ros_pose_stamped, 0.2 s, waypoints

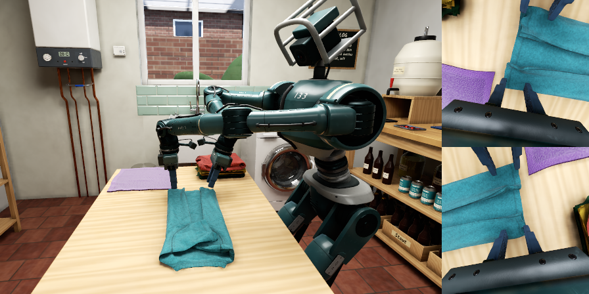R 392 -64 850, 34 -1 -94, -3 -100 0, 34. L 527 -75 850, -8 0 -100, 4 100 0, 37. Base. Camera 529 846 1230, -18 -95 -26, -98 19 1
right_pose: {position: {x: 0.3919, y: -0.0636, z: 0.8496}, orientation: {x: 0.985, y: -0.014, z: 0.172, w: 0.003}}
right_gripper: {position: 0.0341}
left_pose: {position: {x: 0.5272, y: -0.0748, z: 0.8500}, orientation: {x: -0.019, y: -0.999, z: -0.001, w: 0.039}}
left_gripper: {position: 0.0368}
base: {forward: 0.0000, left: 0.0000, turn_left: 0.000}

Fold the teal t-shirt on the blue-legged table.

right_pose: {position: {x: 0.3930, y: -0.0639, z: 0.8451}, orientation: {x: 0.985, y: -0.014, z: 0.173, w: 0.003}}
left_pose: {position: {x: 0.5264, y: -0.0741, z: 0.8445}, orientation: {x: -0.019, y: -0.999, z: -0.001, w: 0.039}}
base: {forward: 0.0000, left: -0.0001, turn_left: 0.000}
